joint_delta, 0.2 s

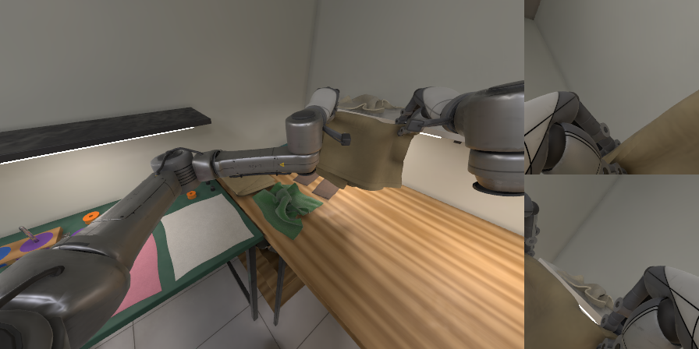R joints 120 81 -111 133 24 -62 107, 659 -211 356, 66 1 -76, 76 0 66, 3, tips 16 38 135, 26 56 136, 7 57 138, -11 55 132. L joints 78 35 -61 106 -6 -71 82, 743 -39 356, 83 -20 -51, -50 11 -86, 3, tips 16 -38 135, 26 -57 137, 9 -59 138, -11 -54 133. Torso joints 559. Base. Head 15 33. Camera 142 22 498, 81 22 -55, 26 -97 0

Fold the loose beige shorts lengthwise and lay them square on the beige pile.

R496452507477494484520497t507546475i491471485m498481489r500497499 L490521503474486542516497t507453474i492530485m496520488r500503499 B500500500
